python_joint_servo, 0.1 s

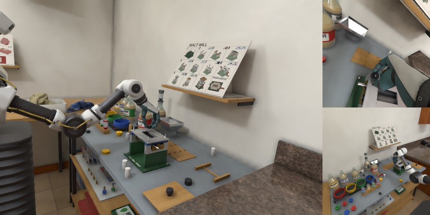R joints 62 5 74 1 -94 8, 678 -283 153, 1 5 -100, 98 -18 0, 19, tips 14 30 124, 21 63 126, 4 64 125, -13 58 122, -27 61 109. Torso joints 279. Base. Camera 141 -1122 471, 57 79 -22, 82 -57 8
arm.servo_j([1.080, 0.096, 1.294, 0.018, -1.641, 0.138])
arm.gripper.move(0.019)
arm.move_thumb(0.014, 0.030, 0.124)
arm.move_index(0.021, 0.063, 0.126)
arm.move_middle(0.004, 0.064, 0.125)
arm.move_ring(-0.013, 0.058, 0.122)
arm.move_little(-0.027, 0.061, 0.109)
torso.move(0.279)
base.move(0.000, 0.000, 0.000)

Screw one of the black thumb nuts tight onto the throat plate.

arm.servo_j([1.117, -0.020, 1.156, -0.401, -1.649, 0.604])
arm.gripper.move(0.004)
arm.move_thumb(0.017, 0.043, 0.120)
arm.move_index(0.020, 0.054, 0.123)
arm.move_middle(0.005, 0.060, 0.123)
arm.move_ring(-0.013, 0.059, 0.122)
